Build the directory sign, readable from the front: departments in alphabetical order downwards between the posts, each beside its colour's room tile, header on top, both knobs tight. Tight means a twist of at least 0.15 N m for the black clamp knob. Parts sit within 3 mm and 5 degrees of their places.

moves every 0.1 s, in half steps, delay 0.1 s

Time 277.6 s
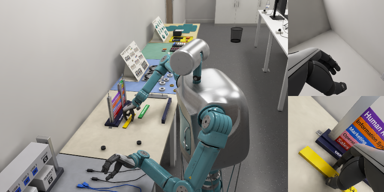C528 R463746632499600500405499532013t515526625i515564626m507543574e535654657 L454694450441517421511598513032t514477625i521430625m504430625e537713439

Rt502522493i503481493m500500497
R499500502m500500497
R499492502t502521494m500500497
R497482501m500500497
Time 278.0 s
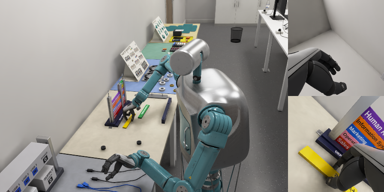C528 R463746632499600500405499532011t515527624i515563625m507544570e536654657 L454694450441517421511598513032t514477625i521430625m504430625e537713439

R500472500m500500497
R501466498
R500468500m500500497
R500474500
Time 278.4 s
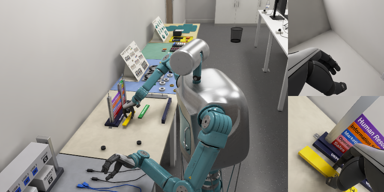C528 R463740632499600500405499532012t515527624i515563625m507544567e539653658 L454694450441517421511598513032t514477625i521430625m504430625e537713439

Rm500500497
R500496500
hold
Rm500501499
R500498500
